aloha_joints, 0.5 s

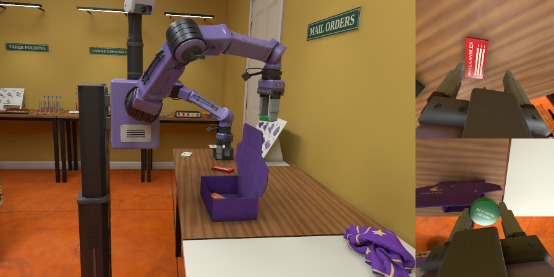R joints 160 45 28 98 -16 -103 54, 480 -320 1178, 0 0 -100, 6 -100 0, 55. L joints 103 50 58 97 -61 -79 20, 516 263 893, -1 0 -100, -72 -69 1, 79. Torso joints 786. Base. Camera 3 -1314 1306, 25 95 -19, 97 -25 4
[1.793, 0.879, 1.005, 1.695, -1.068, -1.382, 0.341, 0.84, 2.797, 0.786, 0.481, 1.708, -0.284, -1.798, 0.934, 0.59, 0.786, 0.000, 0.000, 0.000]

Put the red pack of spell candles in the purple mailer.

[1.771, 0.898, 1.018, 1.638, -1.068, -1.394, 0.297, 0.84, 2.796, 0.785, 0.482, 1.708, -0.284, -1.797, 0.935, 0.54, 0.786, 0.000, 0.000, 0.000]
